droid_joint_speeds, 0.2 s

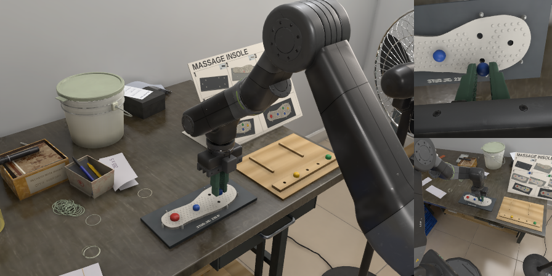R joints -18 52 74 0 53 1, 623 112 809, 0 0 -100, 30 -96 0, 16. Torso joints 405. Base. Camera -169 473 1473, 80 -33 -51, -38 -93 0

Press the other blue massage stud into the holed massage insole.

[-0.01, 0.09, 0.02, 0.00, -0.11, 0.01, 1.00, 0.001, 0.000, 0.000, 0.00]
